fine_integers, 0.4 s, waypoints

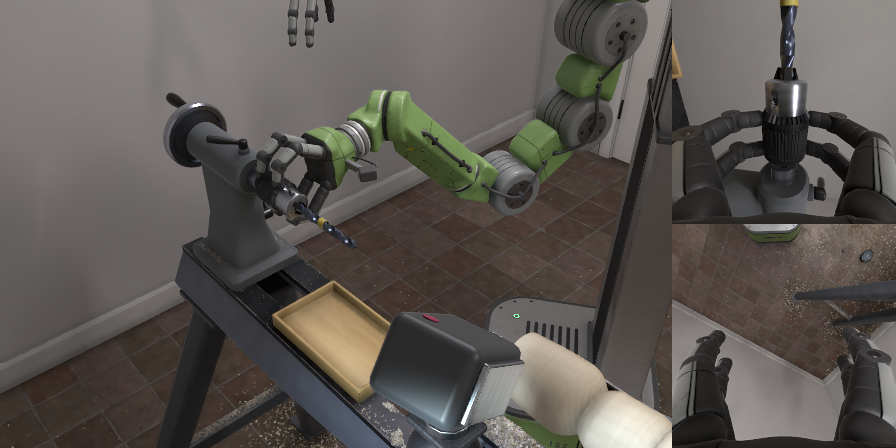R 646 78 1152, 0 0 -100, 0 100 0, 126, tips 18 -74 147, 18 74 147, -18 74 147, -18 -74 147. L 517 669 1123, 50 86 -13, 7 11 99, 38, tips 18 28 132, 18 -26 128, -18 -26 128, -18 28 131. Camera 169 1418 1649, 26 -77 -58, -96 -29 -4
64555,7791,115208,-4,-31392,25,12610,1842,-7382,14668,1842,7363,14674,-1842,7363,14674,-1842,-7363,14674,51677,66899,112258,5677,20582,18127,3818,1793,2774,13198,1842,-2645,12812,-1842,-2619,12800,-1842,2783,13114

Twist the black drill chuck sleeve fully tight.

64517,7746,115236,-4,-31416,-4,12610,1842,-7381,14669,1842,7362,14675,-1842,7362,14675,-1842,-7362,14675,51527,66835,112649,4461,17100,20725,2349,1830,1060,12136,1842,-743,12197,-1842,-609,12185,-1842,316,11735
